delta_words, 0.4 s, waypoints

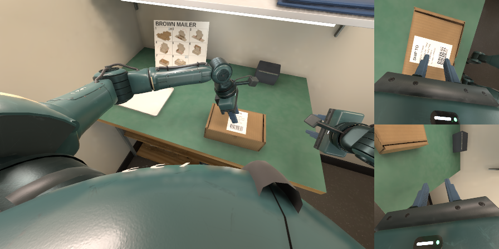R 398 378 279, 21 65 73, 18 -76 62, 40. L 187 450 376, 44 89 -10, -28 3 -96, 37. Base. Head 24 53. Camera 568, 0 80 60, 100 0 0

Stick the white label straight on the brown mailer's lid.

R left 1 L left 84 up 42 away 12 tipaway 0 B500500500
